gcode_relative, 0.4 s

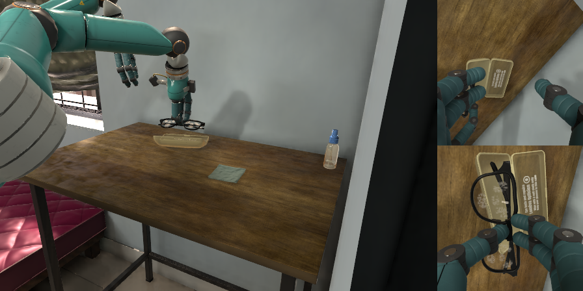R 655 -93 100, 36 17 -92, 90 21 39, 2, tips 0 -10 145, 12 9 146, -12 10 147. L 649 77 208, 27 -9 -96, 84 52 19, 54, tips 0 37 145, 12 -35 146, -12 -35 146. Camera -61 -568 323, 85 41 -34, 45 -89 3

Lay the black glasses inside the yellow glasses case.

T1 G91 G1 X69.2 Y31.9 Z-5.5 A-0.1 B-1.0 C4.8 S0.0
T2 G91 G1 X0.0 Y0.0 Z0.0 A0.0 B0.0 C0.0 S54.7
